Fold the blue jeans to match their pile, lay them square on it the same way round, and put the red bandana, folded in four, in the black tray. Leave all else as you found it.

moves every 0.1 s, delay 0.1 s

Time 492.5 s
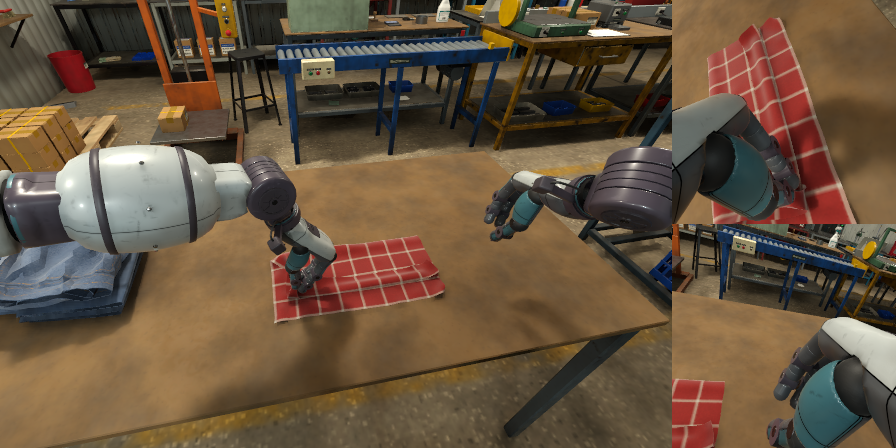C541 R580606371473595516520490598022t522537653i530579654m506580654e671541256 L481637360468594493412468465000t519449652i530439655m504440654e381550300 E488541

L500495493501518504500
L500496493501518504500
L499497494502517504500
L499497494502517503500
L498498494503518503500e498494499
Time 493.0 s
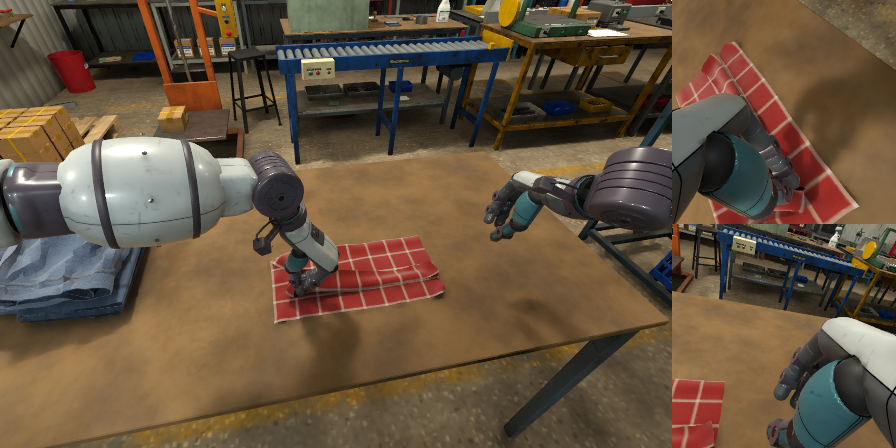C541 R580606371473595516520489597022t522537653i530579654m506580654e671541257 L481634358462592507408462492000t517446652i531438655m503437656e383548302 E488541

L498498494504518502500e498493499
L497498494504517502500
L497499493504517502500
L497499493504517502500
L496499494504517501500
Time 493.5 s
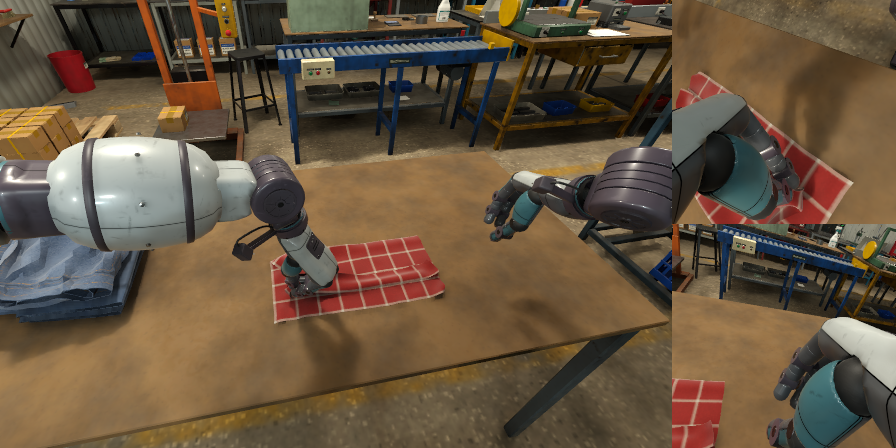C541 R580606371473595516520490598022t522537653i530579654m506580654e671541256 L480633355463590525411458518000t518447652i530438655m503439655e381545301 E488541

L496499494504517501500t508467484
L496499494505517502500e493495495
L496499494505517502500e495495496
L496499494504517502500e493495495
L496500494504517502500e493497495
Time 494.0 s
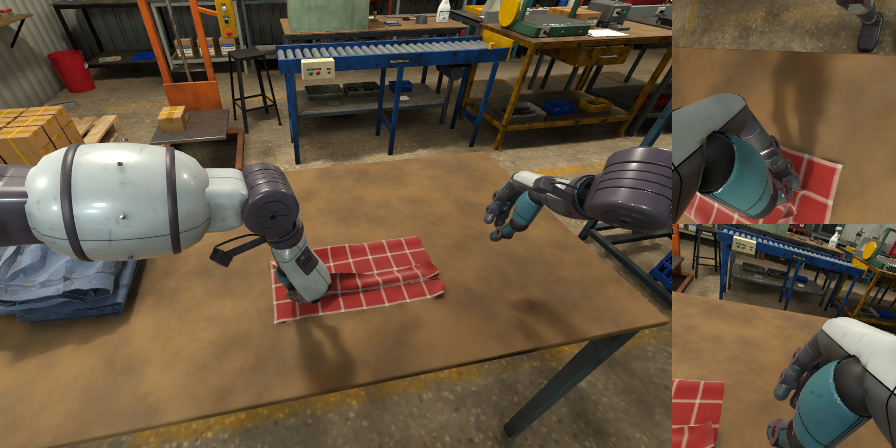C541 R580606371473595516520489597022t522537653i530579654m506580654e671541256 L478632353471586542421453540000t518446652i531438655m503439655e378544298 E488541

L495500496504518502500e492498494
L494501496504518501500e493498494
L494500496504517500500
L495501497505517500500
L495500497504517499500
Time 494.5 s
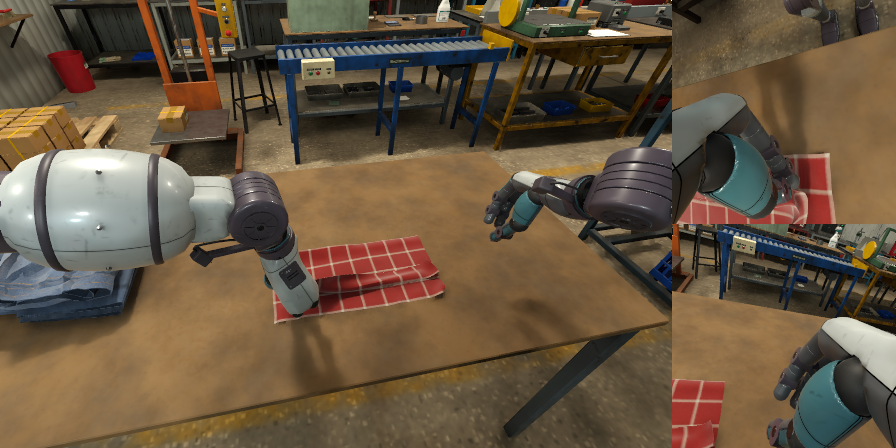C541 R580606371473595516520490598022t522537653i530579654m506580654e671541256 L476632351484581556437448558000t518445651i531438655m503438655e374543295 E488541

L494501497504518499500
L494501497504518499500
L494502498504518499500e489499490
L494501498504517499500e491498491
L494501498504517499500e490499490
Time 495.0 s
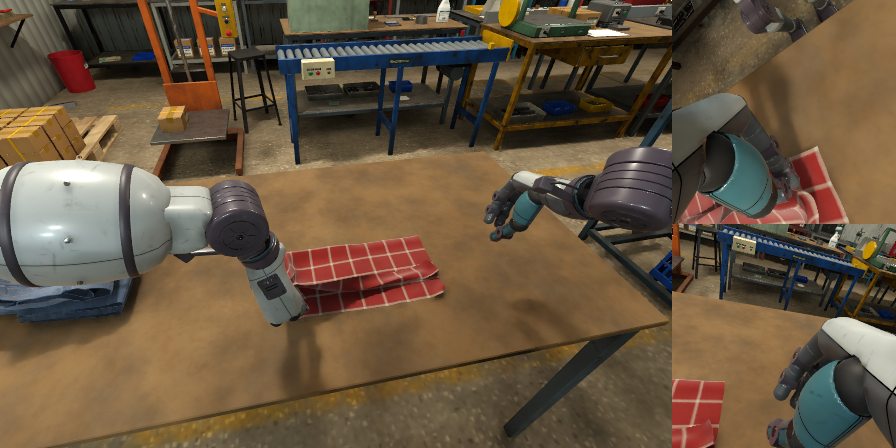C541 R580606371473595516520489598022t522537653i530579654m506580654e671541256 L475633350504577564457444571000t518444651i531438655m503438655e369544290 E488541

L494502498504518499500
L493502498504518499500
L493502499504517499500t508470485
L494502499504516499500
L495502500504515499500
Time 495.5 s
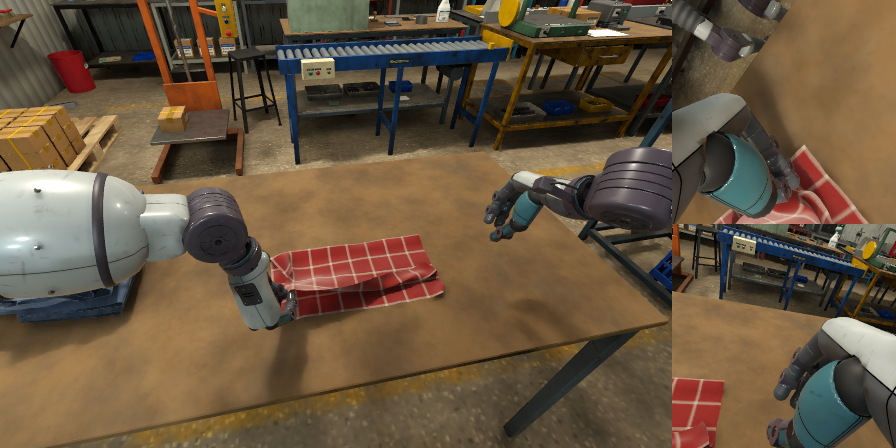C541 R580606371473595516520489598022t522537653i530579654m506580654e671541256 L472633349525572565479439576000t518444651i531438655m503437655e363545285 E488541

L495501500503512499500
L497501500502509500500e496498496
L498501500501505500500
hold
L500500500
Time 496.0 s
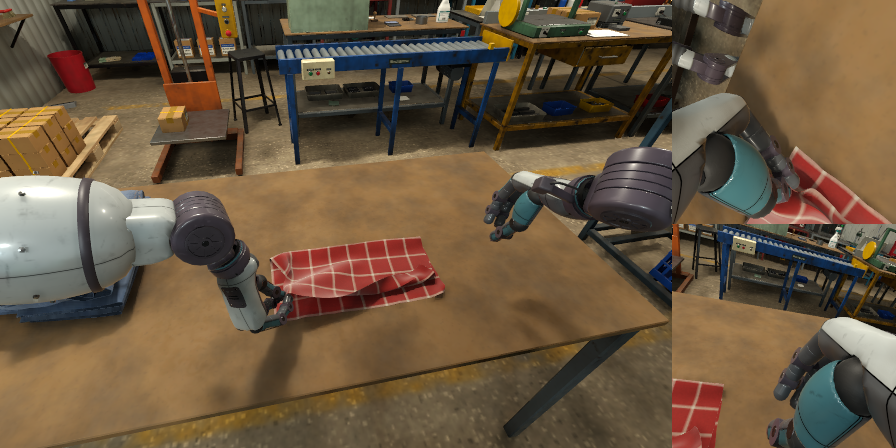C541 R580606371473595516520489597022t522537653i530579654m506580654e671541256 L471634349538569562493435576000t517444651i531438655m503437655e361545282 E488541

hold
hold
hold
hold
L500500500500501500500
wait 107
R494504503498498499500t500496500i500504500m500503500
R487508507495497498500t500493500i500508500m500507500
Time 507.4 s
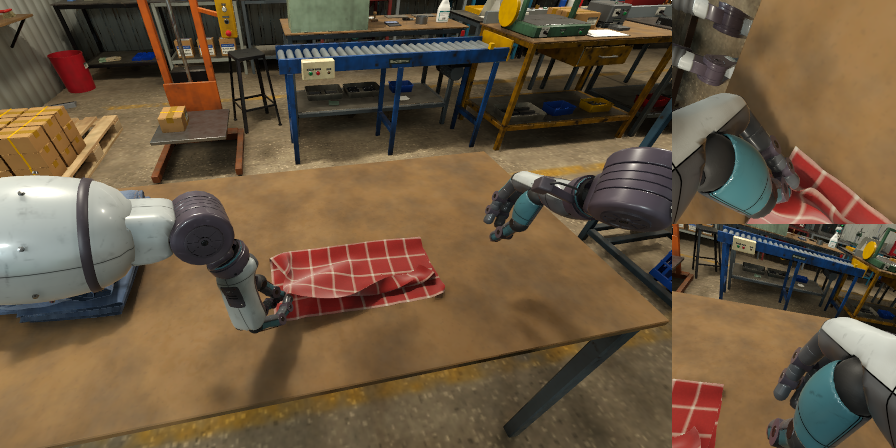C541 R580606371473595516520489597022t522537653i530579654m506580654e671541256 L471634349538569562493436576000t517444651i531438655m503437655e361545282 E488541

R479512512492495497500t500490500i500511500m500510500
R475515515490493496500t500489500i500511500m500511500e486522538
R472518515489491495500t500488500i500511500m500511500e482521543
R472520514488490494500t500488500i500511500m500511500e479522544
R473521510487490493500e477522543
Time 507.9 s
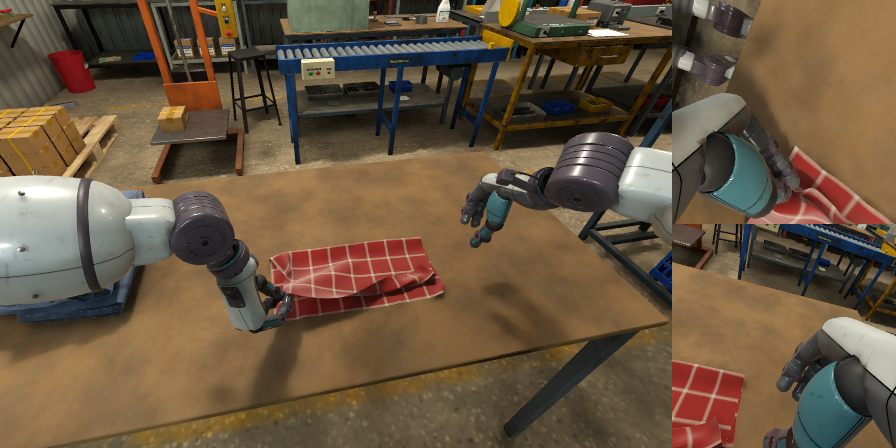C541 R570613376478598500510502600048t521524653i530593654m506593654e666550272 L471634349538569562493436576000t517444651i531438655m503437655e361545282 E488541

R475521508488490493500
R475522506490490493500
R476522505491489492500
R478522503491488491500
R481523503491488492500
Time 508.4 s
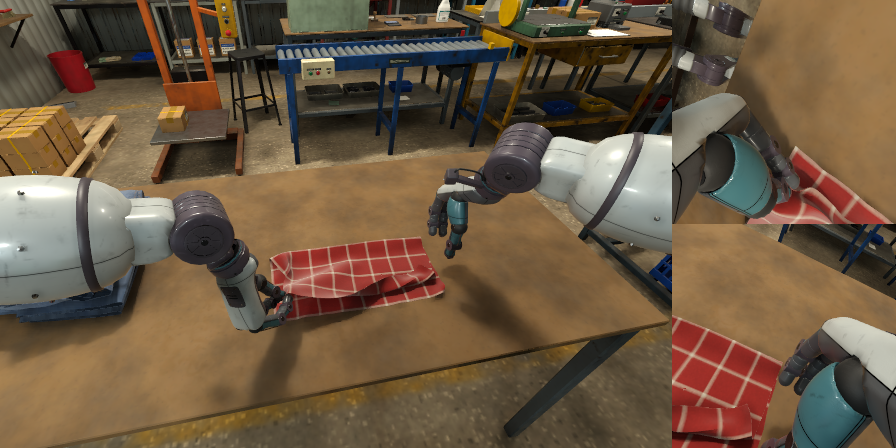C541 R558624379492597478493522597064t521516653i530600654m506600654e654560292 L471633349538569562493436576000t517444651i531438655m503437655e361545282 E488541

R487525502493491493500
R493526501495494495500
R498523500497496497500
R500519500
R500511500e500500500
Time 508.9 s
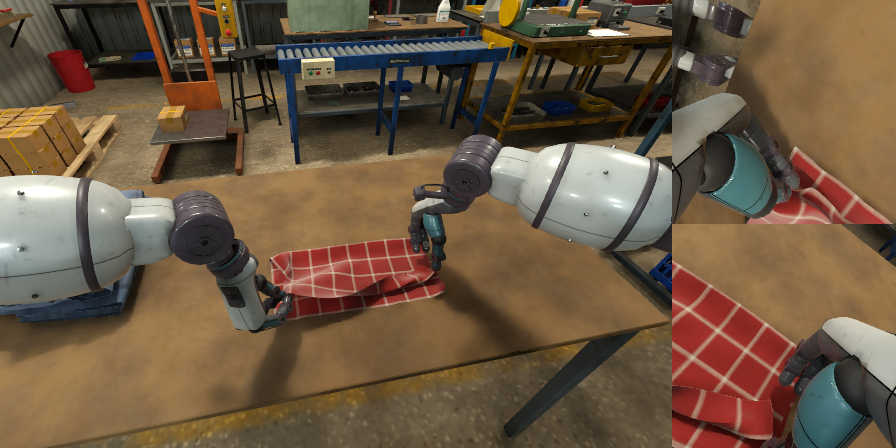C541 R553636379506594466482534592064t521516653i530600654m506600654e644567301 L471634349538569562493436576000t517444651i531438655m503437655e361545282 E488541

hold
hold
hold
hold
hold
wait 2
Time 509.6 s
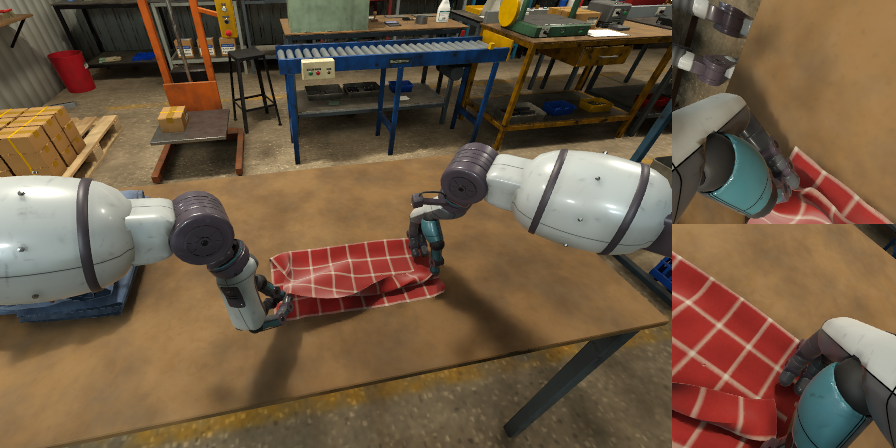C541 R553639379507594466482534592064t521516653i530600654m506600654e644567302 L471634349538569562493436576000t518444651i531438655m503437655e361545282 E488541

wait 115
R499501498
R498502496
R498503494
R499502493
R501502492
R502501491
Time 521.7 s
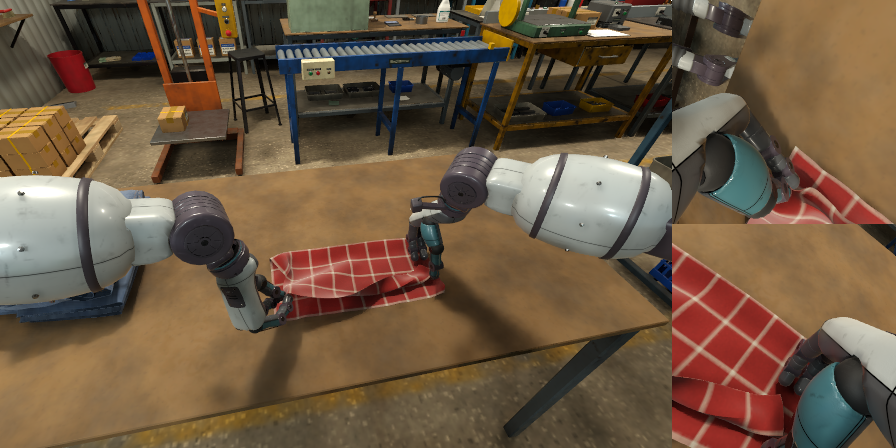C541 R552640377507594466482534592064t521516653i530600654m506600654e645567301 L471634349538569562493436576000t518444651i531438655m503437655e361545282 E488541

R502500489
R502500489
R503500489
R503500490
R503500490
